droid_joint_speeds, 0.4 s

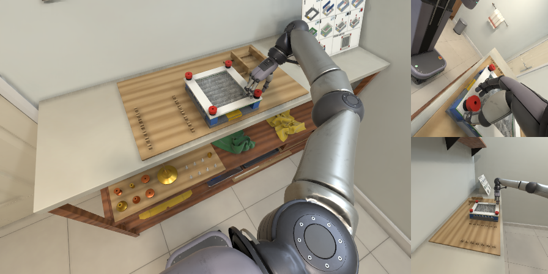R joints 91 64 96 46 -59 -105 -102, 473 -422 976, 0 0 -100, 0 100 0, 44, tips 13 11 104, 20 68 105, 5 67 105, -8 33 56. Torso joints 750. Base. Head -27 56. Camera 115 -35 1411, 51 -25 -83, -45 -89 0

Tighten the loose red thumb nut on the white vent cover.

[-0.03, 0.28, -0.01, 0.66, 0.10, 0.21, 0.31, 0.57, 0.000, 0.000, 0.000, 0.000, 0.000, 0.000, 0.000, 0.000, 0.000, 0.000, 0.000, 0.000, 0.000, 0.000, 0.000, 0.000, 0.00, 0.00]
